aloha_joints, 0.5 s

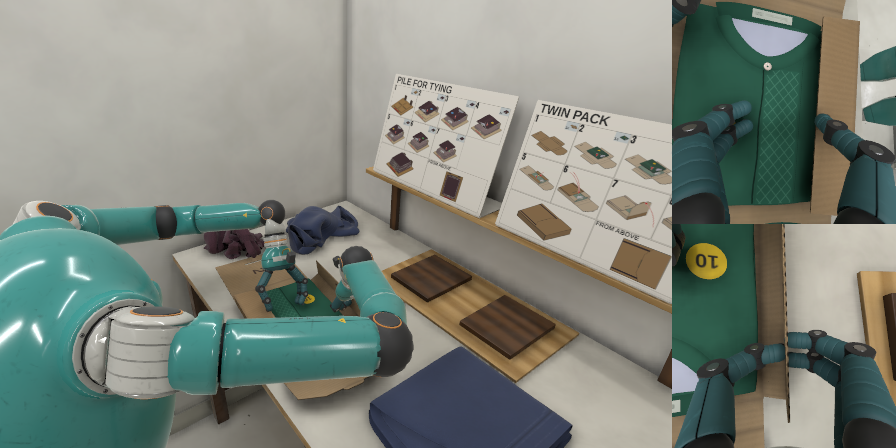R joints 83 55 -68 92 -104 52 -112, 599 -98 42, 34 38 -86, 93 -25 26, 0, tips 0 -6 127, 12 9 130, -12 8 130. L joints 75 38 -49 86 -88 86 -136, 475 21 49, -24 -43 -87, -96 24 15, 69, tips 0 43 144, 12 -43 146, -12 -43 145. Torso joints 441. Base. Camera -79 -715 757, 63 62 -47, 70 -72 -1
[1.311, 0.668, -0.851, 1.493, -1.529, 1.498, -2.381, 0.55, 0.000, 0.043, 0.144, 0.012, -0.043, 0.146, -0.012, -0.043, 0.145, 1.441, 0.954, -1.194, 1.608, -1.819, 0.916, -1.951, 0.00, 0.000, -0.006, 0.127, 0.012, 0.009, 0.130, -0.012, 0.008, 0.130, 0.441, 0.000, 0.000, 0.000]

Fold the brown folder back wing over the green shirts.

[1.304, 0.658, -0.861, 1.470, -1.524, 1.505, -2.388, 0.54, 0.000, 0.041, 0.144, 0.012, -0.043, 0.146, -0.012, -0.045, 0.147, 1.422, 1.004, -1.209, 1.821, -2.127, 0.908, -1.717, 0.00, 0.000, 0.008, 0.117, 0.012, -0.003, 0.122, -0.012, -0.005, 0.122, 0.440, 0.000, 0.000, 0.000]
